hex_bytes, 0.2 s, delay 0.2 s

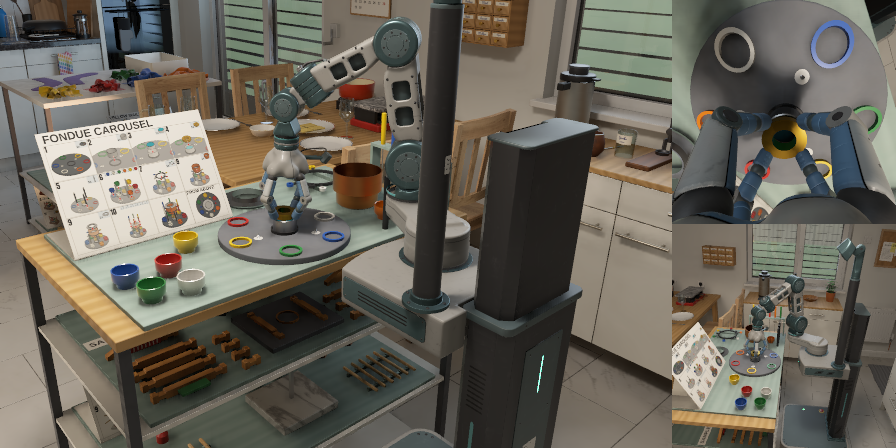R -120 588 1497, -5 100 3, -60 -1 -80, 52, tips 0 -35 157, 36 0 157, 0 36 158, -35 0 157. Base. Camera 673, 0 39 92, 100 -1 0

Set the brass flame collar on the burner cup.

81F7FB80A7F7827802C4F800800800800800800800800800800800800800800800
